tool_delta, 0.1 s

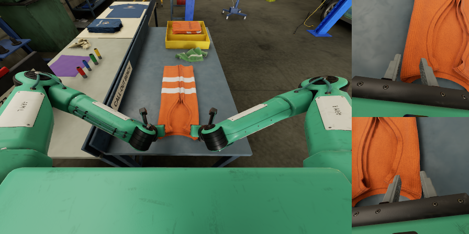R 111 537 294, -10 78 61, 99 13 -1, 38. L -95 537 297, 9 78 62, 99 -11 -1, 38. Base. Head 0 56. Camera 1396, 0 83 56, 100 0 0

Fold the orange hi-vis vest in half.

R498500501 L497501501 B500500500
